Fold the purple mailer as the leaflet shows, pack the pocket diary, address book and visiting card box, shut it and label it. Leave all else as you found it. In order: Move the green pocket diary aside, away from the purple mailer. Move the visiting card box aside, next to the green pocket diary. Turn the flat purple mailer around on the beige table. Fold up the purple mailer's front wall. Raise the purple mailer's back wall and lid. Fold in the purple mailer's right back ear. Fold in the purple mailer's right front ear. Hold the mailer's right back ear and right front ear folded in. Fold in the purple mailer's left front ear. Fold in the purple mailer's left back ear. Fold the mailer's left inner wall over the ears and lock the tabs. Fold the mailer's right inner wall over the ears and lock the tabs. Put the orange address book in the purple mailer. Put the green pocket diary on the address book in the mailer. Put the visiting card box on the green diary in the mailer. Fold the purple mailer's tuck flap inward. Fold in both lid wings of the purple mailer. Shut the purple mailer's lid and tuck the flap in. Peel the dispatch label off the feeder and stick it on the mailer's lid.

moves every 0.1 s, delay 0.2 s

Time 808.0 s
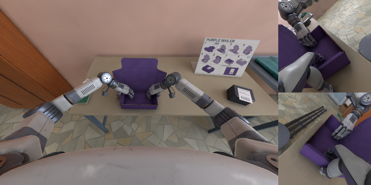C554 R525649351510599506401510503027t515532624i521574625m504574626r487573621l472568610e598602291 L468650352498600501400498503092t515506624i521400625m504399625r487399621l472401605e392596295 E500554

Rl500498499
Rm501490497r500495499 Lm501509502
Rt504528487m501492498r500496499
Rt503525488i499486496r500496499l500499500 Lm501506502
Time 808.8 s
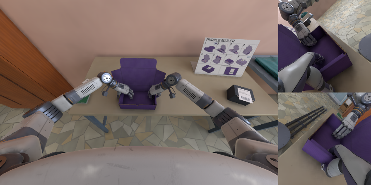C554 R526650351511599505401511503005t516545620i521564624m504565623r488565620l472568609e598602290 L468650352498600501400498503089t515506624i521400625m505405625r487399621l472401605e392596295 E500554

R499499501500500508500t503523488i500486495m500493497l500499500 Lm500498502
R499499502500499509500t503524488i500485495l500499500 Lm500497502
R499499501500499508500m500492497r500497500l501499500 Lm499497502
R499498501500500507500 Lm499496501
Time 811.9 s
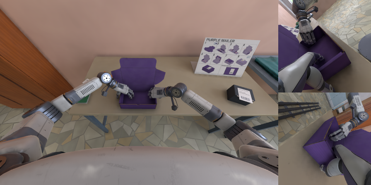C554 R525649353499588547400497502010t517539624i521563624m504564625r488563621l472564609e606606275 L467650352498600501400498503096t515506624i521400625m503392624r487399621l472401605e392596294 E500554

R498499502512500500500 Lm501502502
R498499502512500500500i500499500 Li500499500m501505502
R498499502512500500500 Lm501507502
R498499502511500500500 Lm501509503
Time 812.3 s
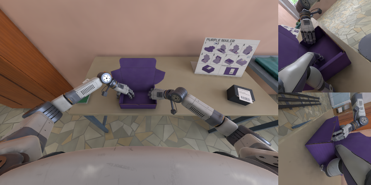C554 R525648354499580560400497502009t518539624i521563624m504564625r488563621l472564609e608607270 L468650352498600501400498503096t515506624i521400625m504389624r487399621l472401605e392596294 E500554

R498504501507500500500m500499500 Lm501511503
R498511500 Lt500499500i500501500m501505502
R498517500 Lt500494501i500504501
R498522500 Lt500489502i500506501m501506501
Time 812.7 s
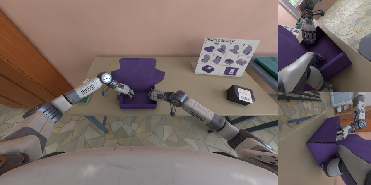C554 R525648355499574567400497502009t517539624i521562624m504563625r488563621l472564609e608609268 L468650352498600501400498503096t515506624i521400625m503391625r487399621l472401605e392596295 E500554

R499521500502499499500 Lt500489502i500506502m501507502
R500519501 Lt500506499i500498500m501511501
R501511501 Lt500511498m502513501
R501504501 Lt500512497i500497499m502514501
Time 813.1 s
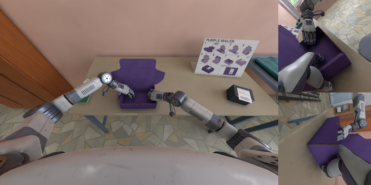C554 R525649355499575566400496502011t514537624i521562624m504563625r488563621l472564609e607609269 L468650352498600501400498503086t515498626i521402626m503391624r487399621l472401605e392596295 E500554

R500503501t502510497 Lt500507498i500497499m501513501
R500503501 Lt500502499i500497499m501512501
Lt500498500i500497499m501512502
Lt500497501m501512502
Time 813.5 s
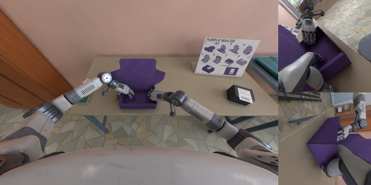C554 R525648354500575566400498502010t516538624i521562624m504563625r488563621l472564609e607609268 L468650352498600501400498504096t515510623i521400625m504397624r487399621l472401605e392596295 E500554

Lm500511503
hold
Li500501500
Li500502501m500510503
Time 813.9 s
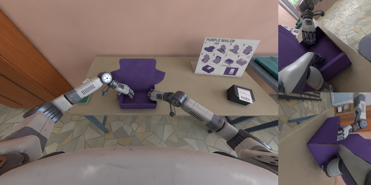C554 R525648355500574567400498503009t516538624i521562624m504563625r488563621l472564609e607609267 L468650352498600501400498504093t515507624i521398625m505400625r487399621l472401605e392596295 E500554

Lt500499500
hold
hold
Lm499509502
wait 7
Lm499508502
Lm499508501
hold
hold
hold
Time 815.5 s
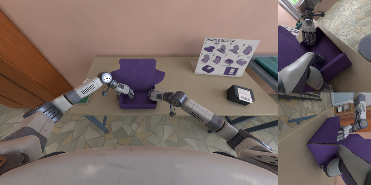C554 R525648355500574567400498503009t516538624i521562624m504563625r488563621l472564609e607609267 L468650352498600501400498504091t515506624i521400626m504400625r487399621l472401605e392596295 E500554

hold
hold
Lm500507502
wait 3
Rt500502499i500503501m500503500r500503500l500503501
Rt499489500i500509501m500509500r500509500l500509501
Rt499481501i500513501m500512501r500511500l500512500
Rt499481500r500510500l501510499
Rt500488500
hold
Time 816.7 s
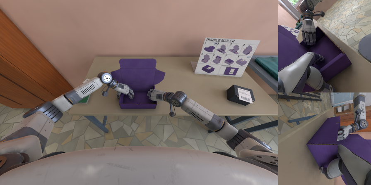C554 R525648355499574567400497502032t515525624i521573625m504573625r488573621l472574610e608609267 L468650352498600501400498504091t515506624i521400626m504400625r487399621l472401605e392596295 E500554

Rt500499500l500501500
hold
hold
R501492501 L496497501t500506499i500495499m499501503r500494500l499495497
R501479501 L496483501i500494499m499499503r500495500l499494497e495488505
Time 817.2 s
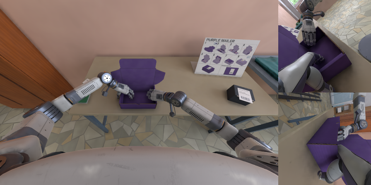C554 R525648355499574567400497502043t515518624i521576625m504576626r488577621l473578609e608609268 L468650352498600501400498504091t515506624i521400626m504400625r487399621l472401605e392596295 E500554

R501463501 L498467501m500499502r500495500e493483508
R503456497 L499455499m501495499e492481508
R512452491 L494450494m501495498e488481503
R522454484499501501500 L484451492500499500500m500496498e482479497
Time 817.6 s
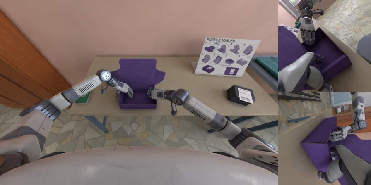C554 R525638354499573568400497501043t515518624i521576625m504576626r488577621l473578609e610605268 L467641351495600500400495504096t515512623i521396625m503399628r487394621l472396603e390591296 E500554

R530460479496504502500 L467465492501495500500
R533468475493508504500 L451482495501491500500m500499499
R530477477491511505500 L443494497502487501500
R526483479489512506500 L444498499502485501500
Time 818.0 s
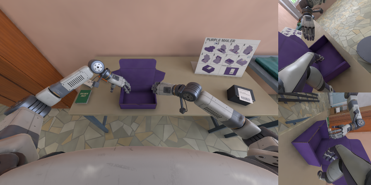C554 R534621348500575566400496505043t515518624i521576625m504576626r488577621l473578609e621594263 L458625348495600501400495500096t515512623i521396625m504394626r487393621l471395602e379584291 E500554

R523488483489512506500e516479481 L451499500503483501500
R522491484489512506500e514478482 L458500502503483500500
R520493485489512506500 L467501507503483500500
R519493486489513506500 L473501515503483500500
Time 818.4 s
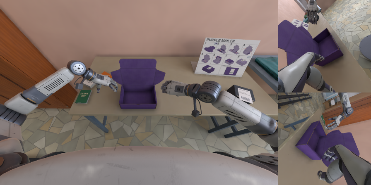C554 R545615339503584554403489522043t515518624i521576625m504576626r488577621l473578609e629584256 L438624348494600503403494478096t515512623i521396625m504394625r487393621l471395602e368578277 E500554

R519494487489513506500 L477503527503483501500
R519495487490512506500 L479505538503483501500
R518496487490512506500 L483506548503483501500
R517497487489512506500 L485506554503483501500
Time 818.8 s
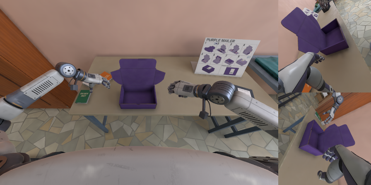C554 R552612333504591541409486540043t515518624i521576625m504576626r488577621l473578609e634572250 L427624356492600506410496456096t515512623i521396625m504394625r487393621l471395602e367577276 E500554

R517497488489512506500 L488507558503484501500e521507531
R517498488489512506500 L490507559503485501500
R517498487489512506500 L493507560503486501500
R517498487490512506500 L495507560503486500500
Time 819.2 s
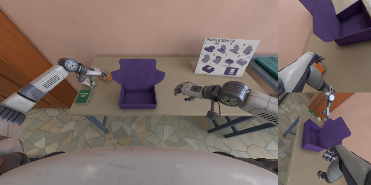C554 R559611327502596527418486556043t515518624i521576625m504576626r488577621l473578609e637548247 L421627376490599507422497437096t515512623i521396625m504394625r487393621l471395602e375580287 E500554

R516499488490511505500 L497508558503487501500
R515499489491510505500 L499507555503488501500
R514500490492509504500 L501505545503490501500
R511500492494507503500 L502504534502493501500
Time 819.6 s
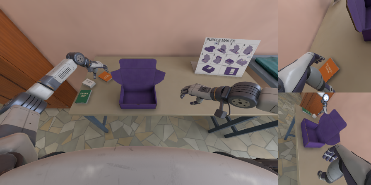C554 R565610322497599513429489570043t515518624i521576625m504576626r488577621l473578609e634526246 L419630400489599508435499424096t515512623i521396625m504394625r487393621l471395602e389582302 E500554

R506500495496504502500 L501502519
L501501508
L500500502501499500500
hold
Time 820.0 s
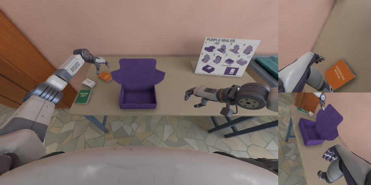C554 R568610319494600506436491576043t515518624i521576625m504576626r488577621l473578609e632519246 L419631411487599508442499419096t515512623i521396625m504394625r487393621l471395602e397580308 E500554

L500500500
hold
hold
hold
R500499499 L500501498
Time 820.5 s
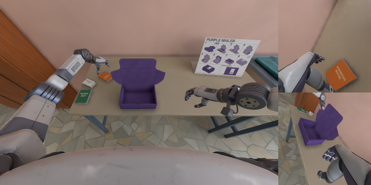C554 R568610319494600506436491576043t515518624i521576625m504576626r488577621l473578609e632520246 L419631411487599509442500418096t515512623i521396625m504394625r487393621l471395602e397580308 E500554

hold
hold
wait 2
L500510498
L501520497
